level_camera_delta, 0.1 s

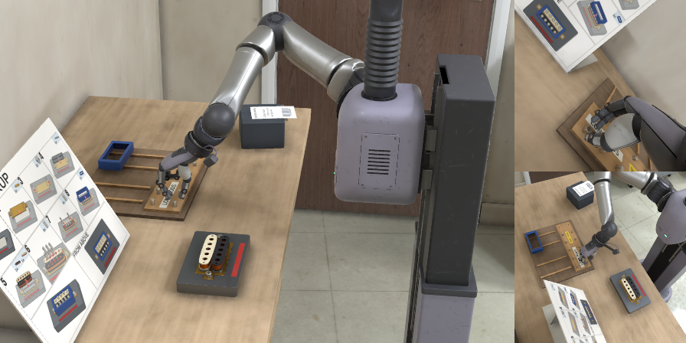R -175 912 1644, 0 100 0, -99 0 13, 14, tips 13 26 105, 20 53 105, 5 53 106, -9 34 55. Base. Camera 1809, 0 46 89, 100 -1 0

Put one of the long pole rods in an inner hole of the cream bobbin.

R499506499500500500499i500500500m500500500r500500500 B500500500
